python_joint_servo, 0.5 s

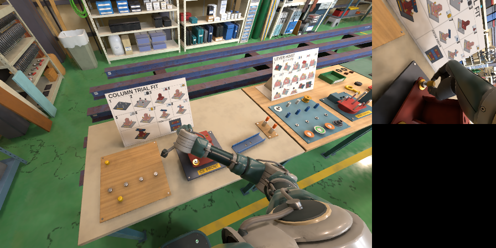R joints 21 36 -43 112 0 -84 34, 516 -181 944, 7 -39 -92, 99 9 4, 6, tips 15 32 124, 16 59 125, 6 45 63, -10 43 56, -22 42 51. Torso joints 839. Base. Head -20 49. Camera 126 -30 1557, 61 -22 -76, -34 -94 0
arm.servo_j([0.374, 0.634, -0.755, 1.962, -0.003, -1.459, 0.596])
arm.gripper.move(0.006)
arm.move_thumb(0.015, 0.032, 0.124)
arm.move_index(0.016, 0.059, 0.125)
arm.move_middle(0.006, 0.045, 0.063)
arm.move_ring(-0.010, 0.043, 0.056)
arm.move_little(-0.022, 0.042, 0.051)
torso.move(0.839)
base.move(0.000, 0.000, 0.000)
head.move(-0.349, 0.859)

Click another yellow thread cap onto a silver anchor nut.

arm.servo_j([0.368, 0.630, -0.759, 1.947, -0.011, -1.442, 0.600])
arm.gripper.move(0.000)
arm.move_thumb(0.018, 0.051, 0.118)
arm.move_index(0.019, 0.042, 0.118)
arm.move_middle(0.006, 0.044, 0.063)
arm.move_ring(-0.011, 0.043, 0.056)
arm.move_little(-0.021, 0.041, 0.051)
